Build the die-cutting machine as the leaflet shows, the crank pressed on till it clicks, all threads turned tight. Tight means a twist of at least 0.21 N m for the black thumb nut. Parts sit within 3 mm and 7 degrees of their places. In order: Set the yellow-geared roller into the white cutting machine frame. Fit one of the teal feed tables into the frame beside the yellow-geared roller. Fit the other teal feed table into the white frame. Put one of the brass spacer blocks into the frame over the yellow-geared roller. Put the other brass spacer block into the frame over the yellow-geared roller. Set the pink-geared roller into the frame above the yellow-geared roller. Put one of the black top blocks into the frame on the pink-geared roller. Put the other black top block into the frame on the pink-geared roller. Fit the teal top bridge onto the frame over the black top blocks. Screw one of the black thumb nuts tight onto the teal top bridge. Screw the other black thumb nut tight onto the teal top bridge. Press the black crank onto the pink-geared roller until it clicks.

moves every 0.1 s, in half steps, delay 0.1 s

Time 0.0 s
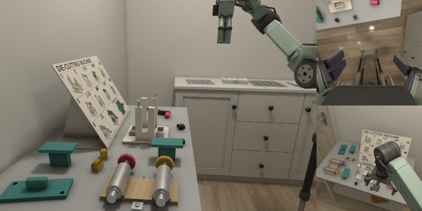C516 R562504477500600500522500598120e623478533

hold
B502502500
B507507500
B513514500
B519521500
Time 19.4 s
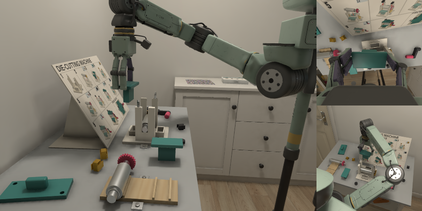C516 R475538440499600500513500599089e545501495

R508592518e514546526
R503592508
R501570501
R500548500
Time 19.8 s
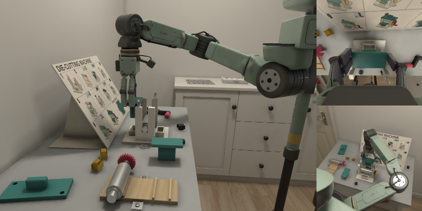C516 R477556444500600500508500600089e547510500

R500532500
R500518500
R500508500
hold
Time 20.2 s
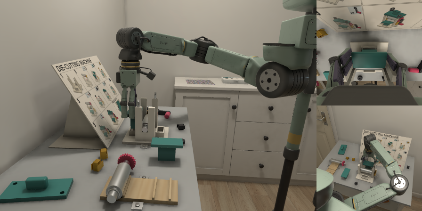C516 R477563444500600500508500600089e547512501

R500500500
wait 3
R500502500
R500506500
R500508500
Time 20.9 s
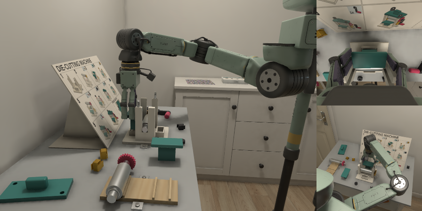C516 R477564444500600500508500600089e547513501

R500510500
R500512500
R500512500
R500510500
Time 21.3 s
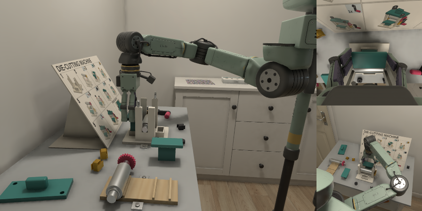C516 R477566444500600500508500600089e547514501

R500510500
R500510500
R500510500
hold
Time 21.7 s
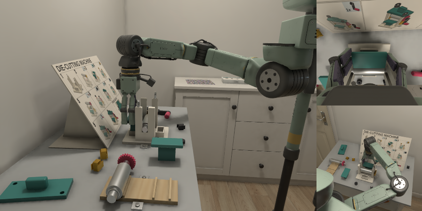C516 R477568444500600500508500600089e547515501

hold
R500500500500500500510
hold
hold
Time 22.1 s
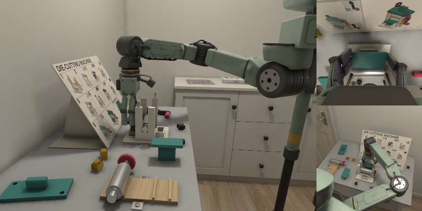C516 R477568444500600500508500600093e547515501

hold
hold
R493488499
R480470501
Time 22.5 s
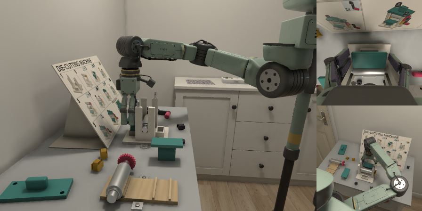C516 R476567444500600500508500600100e546515501

R473454500
R473444494
R491448484501512501500
R523466472503532500500
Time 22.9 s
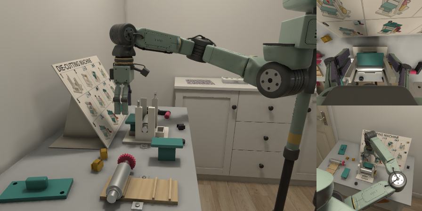C516 R472557442500600500512500599100e543509497

R553484459500546500500
R578496446500554500500
R589502437500560500500
R589504434499562499500
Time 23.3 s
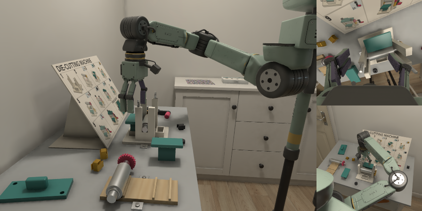C516 R487555431499600501549500587100e547504498

R583506432499566499500
R570506431499568499500
R556506429499570499500e476490479
R542506430499570499500e462504474
